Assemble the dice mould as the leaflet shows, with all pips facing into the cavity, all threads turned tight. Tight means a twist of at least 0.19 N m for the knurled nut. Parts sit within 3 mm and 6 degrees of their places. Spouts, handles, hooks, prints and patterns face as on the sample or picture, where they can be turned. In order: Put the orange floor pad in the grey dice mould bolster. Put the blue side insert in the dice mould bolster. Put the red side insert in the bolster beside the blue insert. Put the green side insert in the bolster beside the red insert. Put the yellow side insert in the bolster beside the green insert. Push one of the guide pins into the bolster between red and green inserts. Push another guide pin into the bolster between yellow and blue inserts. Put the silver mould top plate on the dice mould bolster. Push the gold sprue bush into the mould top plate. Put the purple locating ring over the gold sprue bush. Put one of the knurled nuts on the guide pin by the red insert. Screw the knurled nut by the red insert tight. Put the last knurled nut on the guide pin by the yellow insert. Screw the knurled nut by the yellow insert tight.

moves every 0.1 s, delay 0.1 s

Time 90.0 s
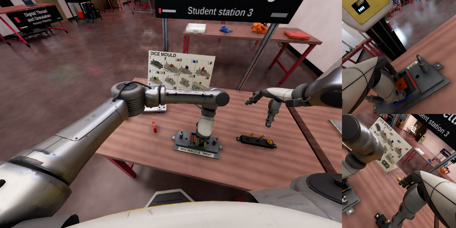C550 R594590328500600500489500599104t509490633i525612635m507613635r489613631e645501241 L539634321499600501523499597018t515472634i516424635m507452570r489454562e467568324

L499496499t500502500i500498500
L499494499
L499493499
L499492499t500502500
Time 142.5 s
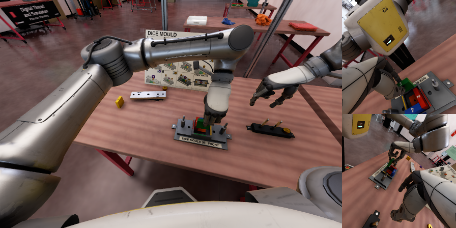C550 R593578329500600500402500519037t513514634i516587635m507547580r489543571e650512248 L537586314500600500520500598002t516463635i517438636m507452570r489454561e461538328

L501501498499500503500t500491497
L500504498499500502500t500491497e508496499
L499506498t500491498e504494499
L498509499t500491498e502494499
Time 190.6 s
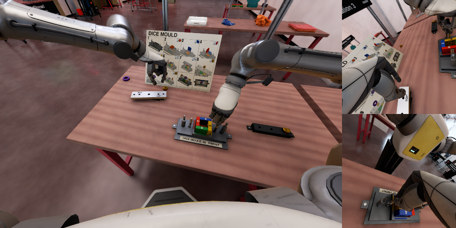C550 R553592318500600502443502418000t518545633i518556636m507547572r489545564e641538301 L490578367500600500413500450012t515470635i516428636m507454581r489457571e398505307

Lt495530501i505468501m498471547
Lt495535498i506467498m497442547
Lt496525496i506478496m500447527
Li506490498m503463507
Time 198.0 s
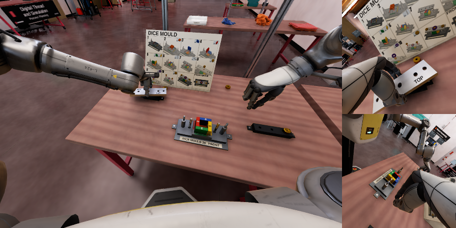C550 R581578326500600500400500504000t517541634i518557636m507547580r489543571e651514255 L473599378500600500502500400049t513483634i526418635m507417635r489454561e399517311

Rt500502500 L530471472500503500500t501478496e514480500
Rt500503501i500499500 L535479468500504500500t501478496e520485504
Rt501503501i500498500 L538487466500504500500t501478496e523489507
Rt500502499i500497499 L538491465500504500500t501478496e525490508
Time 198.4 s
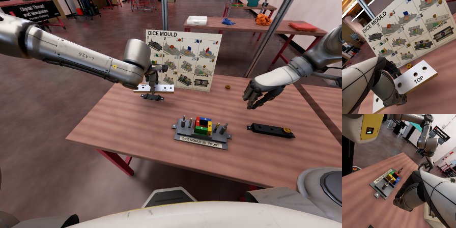C550 R581578326500600500400500504000t517543635i518558636m507547580r489543571e651514255 L486589367500600500497500400049t513483634i526418635m507417635r488454560e405509313

Rt501507497i501491497m500500499r500500499 L538493464499504500500t501478496e527490508
Rt501506498i501493498m500500497r500500497 L538492464499504500500t501478496e529491508
Rm500500496 L539492464500504500500t501478495e531492508
Rr500500497 L539492464500504500500t501478495e534491507
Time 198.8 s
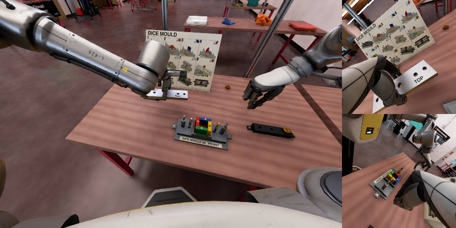C550 R581578326500600500400500504000t517544634i518556636m507547578r489543569e651514255 L503586353500600500491500400049t513483634i526418635m507417635r488454560e417506316

Rm500500497r500501497 L538493465500504500500t501478496e535491506
Rt501505498i501495498 L538493465500505499500t501478496e537490504
L538493464499504499500t501478496
Rt501504498i501498499 L538493464499504500500t501477496
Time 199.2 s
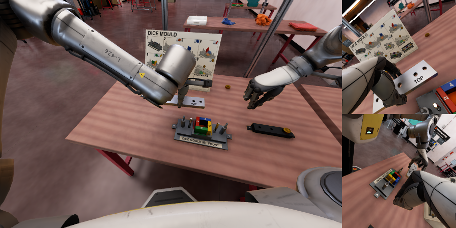C550 R581578326500600500400500504000t517543635i518555636m507547575r489544566e651514255 L517585340500600501486501401049t513483634i526418635m507417635r488454560e429503318

Rt501503499i500501500m500500502r500500502 L536495466500504500500t501477496
Rt501504499m500500503r500500503 L533497469t501477496
Rt501505499i500501500m500500503 L526499475500502499500t501477496
Rt501505499m500500502 L520502480t501477496
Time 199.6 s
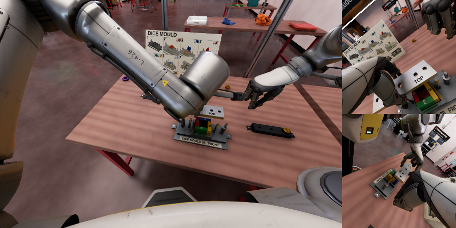C550 R581578326500600500400500504000t517541635i518554635m507547577r489544568e651514255 L534583325500600500481500402049t513483634i526418635m507417635r488454560e448500318

Rt501504499 L513504487500502500500t501477496
Ri500502501m500500501r500499501 L507505492500501500500t501477496
Rm500500501 L502503497t501477495
Ri500501500 L500502498t501477495
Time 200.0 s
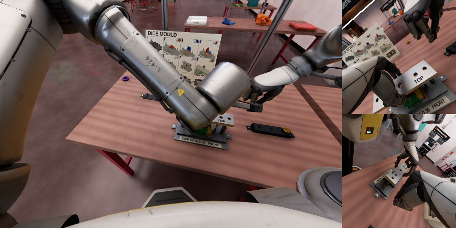C550 R581578326500600500400500504000t517542635i519555636m507547578r489544569e651514255 L539586321500600500479500402049t513483634i526418635m507417635r488454560e453502319

Rt501506498i500497499m500500499r500500499 Lt501477495
Rm500500497r500501498 Lt501478496
Rt501503499i500500499m500500498 Lt501478496
Rt501504499 Lt501478496
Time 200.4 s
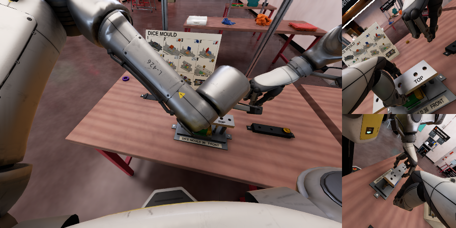C550 R581578326500600500400500504000t517543634i518555635m507547577r489544568e651514255 L539587321501600500479500402049t513483634i526418635m507417635r488454560e454502319

Rt501504499 Lt501477496
Rt501503499i500501500m500500501r500500501 Lt501477496
Rm500500502 Lt501477496
Lt501477496
Rr500499501 Lt501477495
Lt501477495
Lt501477496
Lt501478496
Lt501478496
Lt501477495
Lt501477496
Lt501477496
Lt501477496
Ri500502500 Lt501477495
Lt501477495m500511497
Lt501477495
Lt501478496
Lt501478496
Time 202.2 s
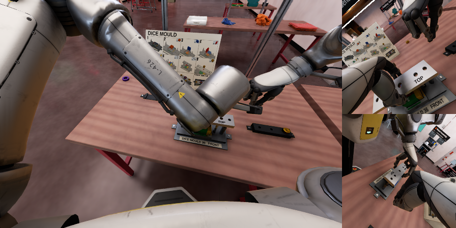C550 R581578326500600500400500504000t517542635i519554635m507547578r489543570e651514255 L539587321501600500479500402049t513483634i526418635m507417635r488454560e454502319

Rt501503498 L498500499499500500500t501478496
L498502498t501478496e500502501
Ri500501500m500500499r500500499 L498504498t501477496e501503501
Rt501505499i500500499m500500498r500501498 L499505498t501477496e503504501
Rm500500497r500501497 L499506499t501477496e502505502
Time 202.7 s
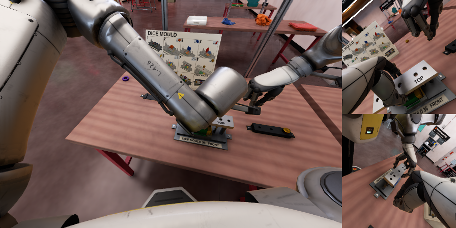C550 R581578326500600500400500504000t517541634i519554635m507547578r489543569e651514255 L539588320501600499479499402049t513483634i526418635m507417635r488454560e454503319

Rm500500497 L499506499t501477496e502506503
Rt501505498i500501500r500500498 L499505499t501477495e502506503
Rt501504498i500502500 L499505499t501477495e502505502
L499505499t501477496e502505502
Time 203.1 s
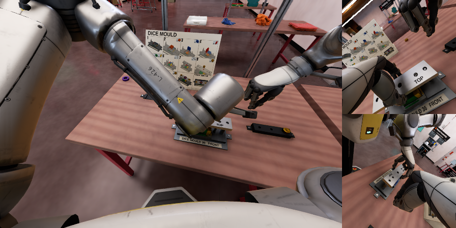C550 R581578326500600500400500504000t517541634i519553635m507547575r489544566e651514255 L539591320500600499479499402049t513483634i526418635m507417635r488454560e454505320

L499506499t501478496e502506502
L499505499t501478496e502506502
Rm500500499 L499505498t501477496e502505502
Ri500502500 L499504498t501477496e502504502
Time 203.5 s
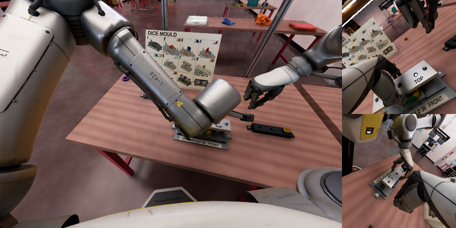C550 R581578326500600500400500504000t517541634i519553635m507547574r489544566e651514255 L539595320500600499479499402049t513483634i526418635m507417635r488454560e455507321

Ri500502500 L499503499t501477495e501503501
Ri500502500 Lt501477496e501503501
Ri500502500 Lt501477495i499510498
Ri500502500 Lt501477496
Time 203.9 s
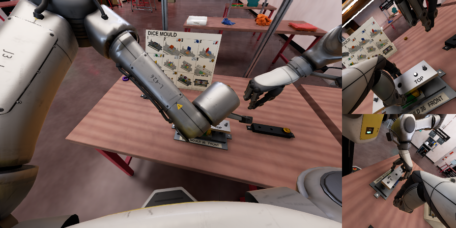C550 R581578326500600501400500504000t517541634i519553635m507547573r489544566e651514255 L539596321501600500479500402049t513483634i526418635m507418635r488454560e456508321

Ri500502500 Lt501477496
Ri500502500 L499498499500500500500t501477496i499510499m499510499
Ri500502500 Lt501477496
Ri500502500 Lt501477496
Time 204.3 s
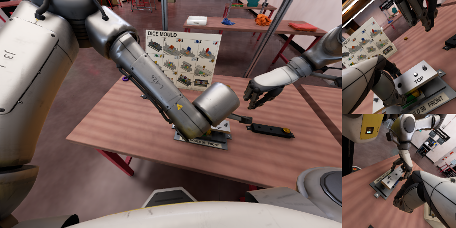C550 R581578326500600500400500504000t517541634i519553635m507547573r489544566e651514255 L539596321500600500479500402049t513483634i526418635m507418635r488454560e456508321

Ri500502500 Lt501477495
Rt501504499 L499498499500500500500t501477495
Lt501477495
Lt501477496i499511498m500511497
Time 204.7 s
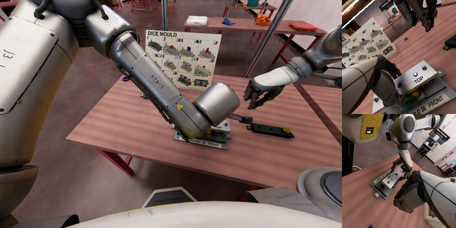C550 R581578326500600500400500504000t517541634i519553635m507547573r489544566e651514255 L539595321500600500479500402049t513483634i526418636m507417636r488454560e456508321

Lt501477496
Ri500503500 L499499499t500481497i499509499m500509498
Ri500503500 Lt500492499i500504499m500504499
Ri500503500 Lt500499500i500499500m500499500
Rt501503499i500502500 Lt500500499
Ri500502500 Lt500500499i500499500m500499500
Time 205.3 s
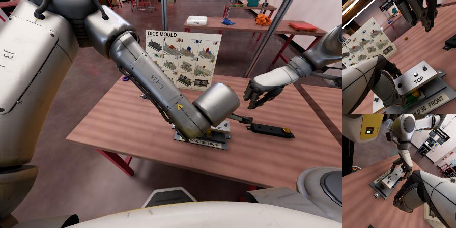C550 R581578326500600500400500504000t517541634i520554635m507547573r489544566e651514255 L539596321500600500479500402051t513484634i526417635m507417635r488454560e456508321

Li500499500m500499500
Lt500501500i500497500m500497500
Lt499505500i500494500m500493500r500501502
Lt499506501i500494500r500501506
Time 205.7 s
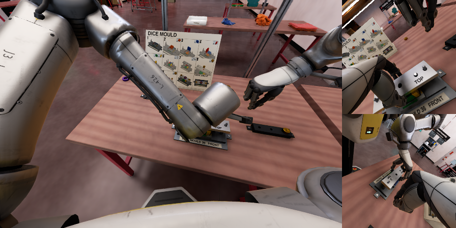C550 R581578326500600500400500504000t517541634i520554635m507547573r489544566e651514255 L539596321500600500479500402054t513486633i526415636m507415635r488454560e456508321

Lt499503501r500501507
Ri500503500 Lr501501506
R503500498500499500500t500499499i500507501m500500501r500500501 L499497498t500498500r501501505
R509502497t498488500i498521503m500500504r500500503 L498493498499500499500
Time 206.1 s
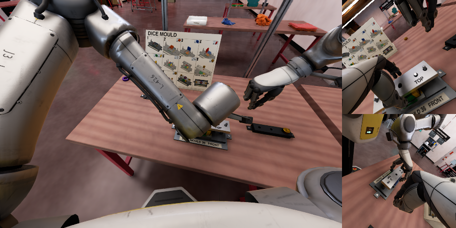C550 R581578326500600500400500504000t517541634i520554635m507547573r489544566e651514255 L539595321500600500479500402065t512490634i526409636m507409635r489455567e456508321

R519505496500498500500t496479500i498527502m500500506r500499505 L495484501r500501502
R527508495500497500500t497481500i497525500m500500505 L490477506
R535510493500496500500i498512498r500500503 L478476514500498500500r500500501
R540512492500495499500t500497500i499504498 L467479522
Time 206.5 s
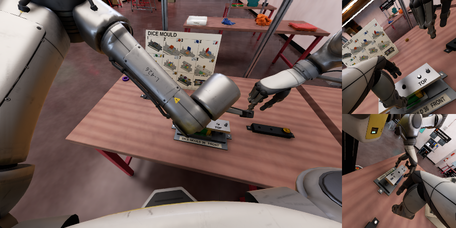C550 R590581325499600501400499500026t514521633i517580637m507547579r489543571e650512250 L536589323501600499479500402063t512489634i526409636m507409635r489457571e448503320

R543513492500495499500t500501501i500499499 L459484528500497501500e454491494
R545513492499494499500 L456487530500497501500e455493492
R547514491499494499500t500502500 L455489530500496500500
R546515491500493499500i499499500 L456490530500496500500
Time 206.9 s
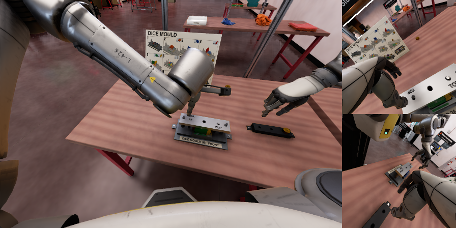C550 R609587322499600500400499492027t514521634i517581636m507547580r489544572e650510246 L520582334501600499484499401063t512489634i526409636m507409635r489456571e428500317

R543516492500494499500t500501500 L455490531501496501500
R539515493500495499500 L456490531501497501500
R532515493499496499500t500501500 L456490530501497500500e463500485
R524514495499497499500i500499500 L455490530500497500500
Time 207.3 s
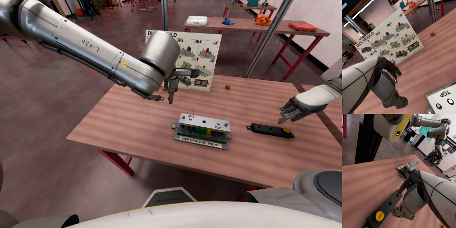C550 R625593319499600501401499485025t514522634i516580636m507547580r489544572e650511247 L504579346500600499488500401063t512489634i526409636m507409635r489456571e414501313

R515512497500498499500 L456491530500496501500
R508509498 L459493528
R503506498 L464497524501498500500
R501503498 L469501520501498500500
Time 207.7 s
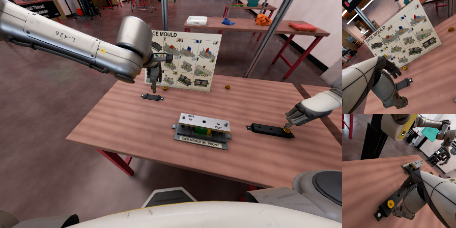C550 R633599318499600500402499482024t514523634i516579636m507547580r489544572e651512249 L484575360500600499493499400063t512489634i526409636m507409635r489456571e398503305

L479505513
L489507506e497504500
L496505502
R499499499
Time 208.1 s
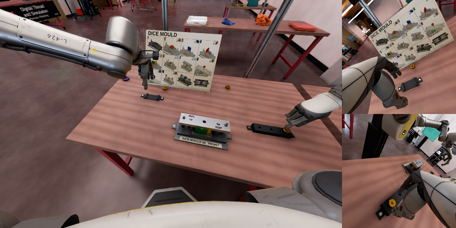C550 R633599318500600500402500482024t514523634i516579636m507547580r489544572e651512249 L477578365500600499494499400063t512489634i526409636m507409635r489456571e395505304

hold
hold
hold
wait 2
R499503499
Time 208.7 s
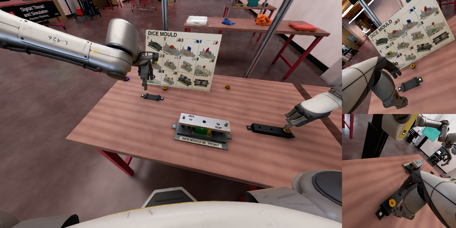C550 R633599318500600500402500482024t514523634i516579636m507547580r489544572e651512249 L477578365500600500494500400063t512489634i526409636m507409635r489456571e395505304

R499507499
R499510500500499499500
R499511500
R499511499
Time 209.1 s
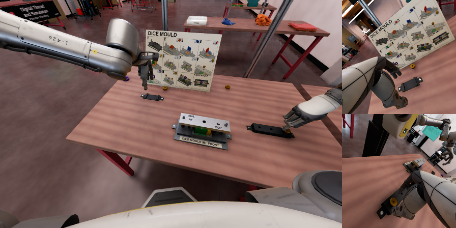C550 R633603318500600500402500482024t514523634i516579636m507547580r489544572e651513250 L477578365500600500494500400063t512489634i526409636m507409635r489456571e395505304

R499510498
R499507499
R499505499
hold
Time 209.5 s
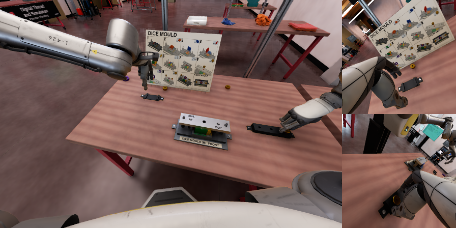C550 R633607318500600500402500481024t514523634i516579636m507547580r489544572e652515251 L477578365500600500494500400063t512489634i526409636m507409635r489456571e395505304

hold
Rt500501500i500497499
Rt501504501i500494500
hold
R500500499t501504500
Rt501506500i500493500
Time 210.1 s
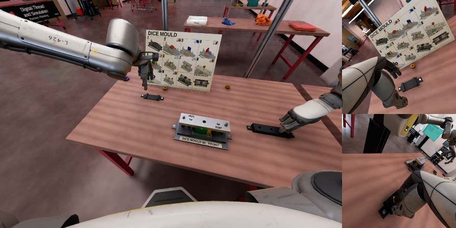C550 R633607318500600500402500481020t514526635i516577636m507547580r489544572e652515252 L477578365500600500494500400063t512489634i526409636m507409635r489456571e395505304

Ri501493500
Rt501505500i501492499
Rt500500499i501491499
Ri501492499
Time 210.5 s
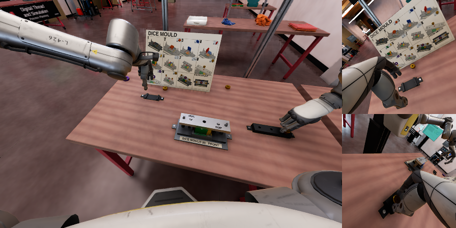C550 R633607318500600500402500481013t515530635i516571636m507547580r489544572e652515252 L477578365500600500494500400063t512489634i526409636m507409635r489456571e395505304

Rt501504499i500497499
Rt501510498i501494498m500500499r500500498
Rt501514497i501491497m500500496r500500497
Rt501512497i501490497r500500497
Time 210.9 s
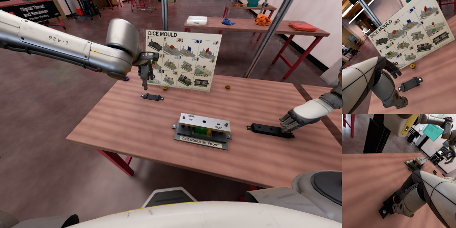C550 R633607318500600500402500481011t515531634i517569636m507547579r489544571e652515252 L477578365500600500494500400063t512489634i526409636m507409635r489456571e395505304

Rt501511498m500500497r500500497
Rt501511498i502489497m500500497r500500497
Rt501511498m500500497r500500497
Rt501511497m500500497r500501497
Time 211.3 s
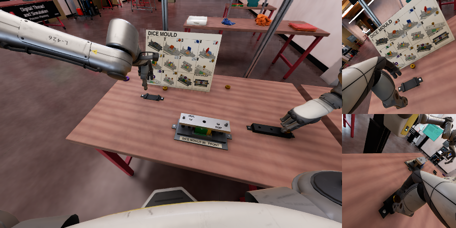C550 R633607318500600500402500481010t515531634i516568635m507547575r489544567e652515252 L477578365500600500494500400063t512489634i526409636m507409635r489456571e395505304

Rt501511497m500500497r500501497
R499495498t501510497m500500497r500501497
R499489498t500510497m500500497r500501497
R497477499500499500500t501510497m500500497
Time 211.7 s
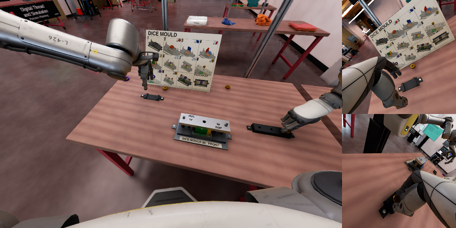C550 R633606318500600500402500481010t515531634i517568636m507548571r489545563e651514251 L477578365500600500494500400063t512489634i526409636m507409635r489456571e395505304

R493468499500497500500t501511498m500501498r500501498
R480465500500494500500
R467467500500491500500
R456474500500489500500
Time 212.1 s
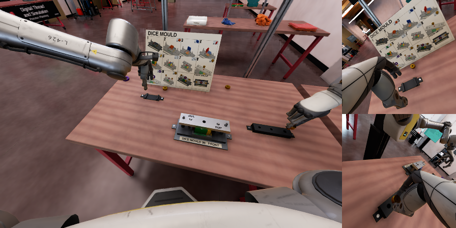C550 R628594318500600500403500476011t515531634i517568636m507548568r489546560e651512248 L477578365500600500494500400063t512489634i526409636m507409635r489456571e395505304

R449482500500488500500
R445489500500487501500
R444492501500487501500
R445494501499487501500
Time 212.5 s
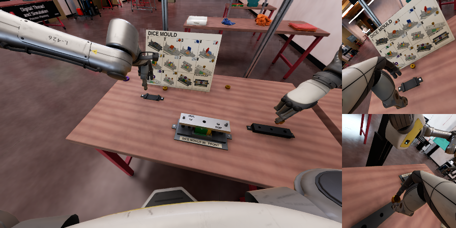C550 R610588319501600500408501461011t515531635i517568636m507548568r489546560e651513252 L477578365500600500494500400063t512489634i526409636m507409635r489456571e395505304

R445494500500487501500
R444494500500486501500
R444494500500486501500e495520547
R444494501500486501500
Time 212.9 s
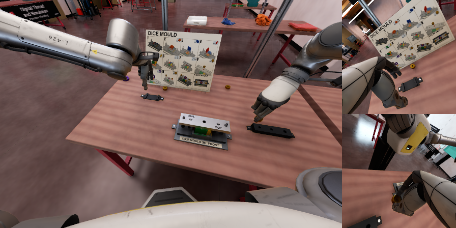C550 R584585319501600500419501441011t515531635i517568636m507548568r489546560e651523270 L477578365500600500494500400063t512489634i526409636m507409635r489456571e395505304

R444494501500487501500
R444494500500487501500
R445494500500488501500
R448496500500489501500e472514553
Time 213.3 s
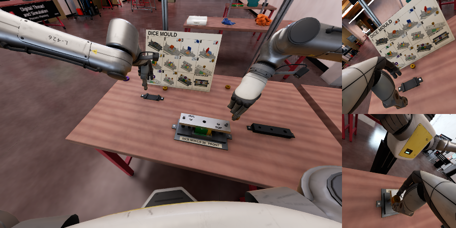C550 R561583319501600500432501427011t515531635i517568636m507548568r489546560e644530293 L477578365500600500494500400063t512489634i526409636m507409635r489456571e395505304

R452498500500491501500
R460501500500493501500
R469504500500495501500
R480506499500497501500
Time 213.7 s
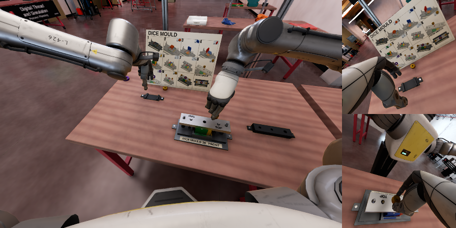C550 R545582320501600500441501420011t515531635i517568636m507548568r489546560e635534307 L477578365500600500494500400063t512489634i526409636m507409635r489456571e395504304

R489506499500498501500
R495505498
R498503499
hold
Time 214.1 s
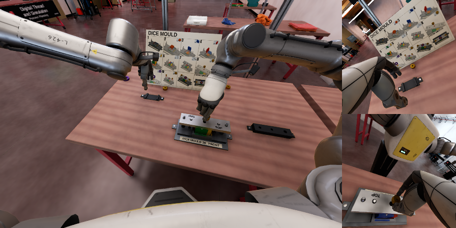C550 R539585319500600500444500417011t515531635i517568636m507548568r489546560e630537312 L477578365500600500494500400063t512489634i526409636m507409635r489456571e395504304

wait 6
R500499499
hold
R500499498
hold
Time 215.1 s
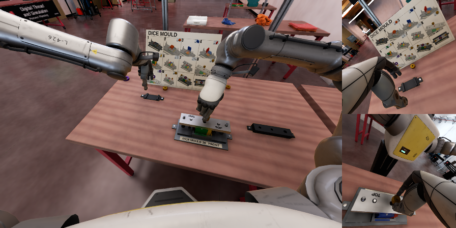C550 R539586320500600500443500418011t515531635i517568636m507548568r489546560e630537312 L477578365500600500494500400063t512489634i526409636m507409635r489456571e395504304

hold
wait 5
R500502500501500500500
R500505501
R500505501
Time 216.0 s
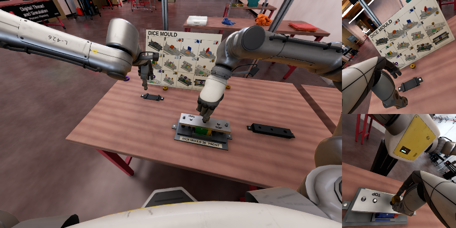C550 R539586320500600500443500418011t515531635i517568636m507548568r489546560e631537312 L477578365500600500494500400063t512489634i526409636m507409635r489456571e395505304

R499504500
R499504499
R499504498
hold
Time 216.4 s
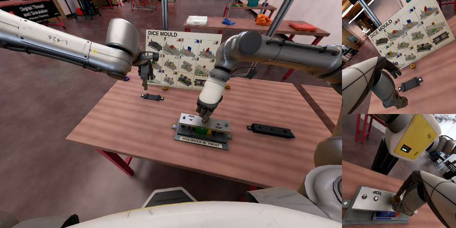C550 R539589320500600500443500418011t515531635i517568636m507548568r489546560e631538312 L477578365500600500494500400063t512489634i526409636m507409635r489456571e395504304

R500501499
R500501499
hold
hold
R499501499
